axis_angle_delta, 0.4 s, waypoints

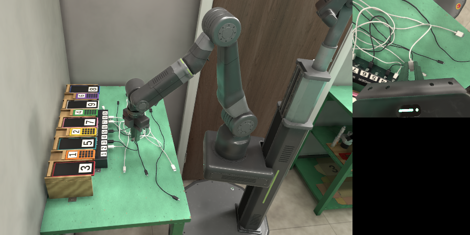R 480 100 89, 0 1 -100, -76 65 1, 13. Camera 335 989 895, -1 -79 -61, -99 -7 11

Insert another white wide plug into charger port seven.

position: 6.2 -9.2 -0.9; rotation: -0.01 -0.01 -1.00 25.5; gripper: 0.0
